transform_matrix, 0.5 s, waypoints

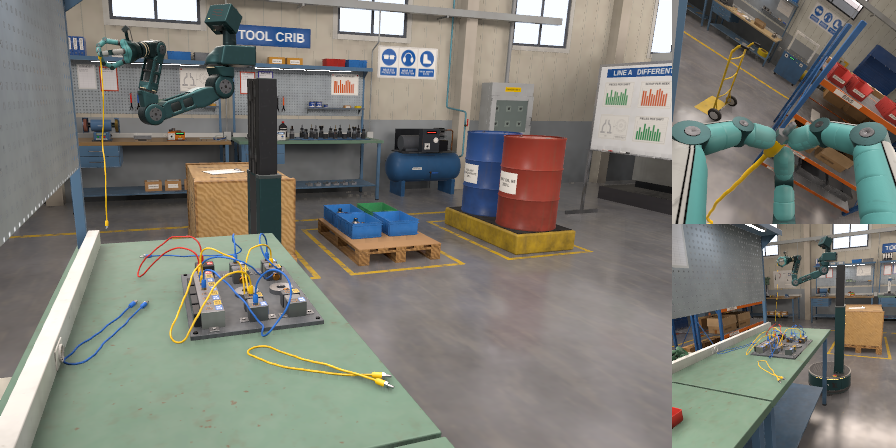R 578 167 1551, 98 5 -17, 5 -100 1, 11, tips 0 -17 135, 11 7 135, -10 6 135. Base. Camera 576 2410 1414, -40 -88 -24, -91 41 2
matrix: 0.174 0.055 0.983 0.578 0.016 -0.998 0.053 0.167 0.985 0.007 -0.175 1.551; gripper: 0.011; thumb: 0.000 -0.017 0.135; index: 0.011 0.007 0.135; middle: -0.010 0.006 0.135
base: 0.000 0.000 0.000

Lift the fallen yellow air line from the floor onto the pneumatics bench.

matrix: 0.174 0.055 0.983 0.578 0.017 -0.998 0.053 0.168 0.985 0.007 -0.175 1.552; gripper: 0.000; thumb: 0.000 -0.006 0.128; index: 0.007 -0.003 0.130; middle: -0.009 -0.002 0.131
base: 0.000 0.000 -0.001
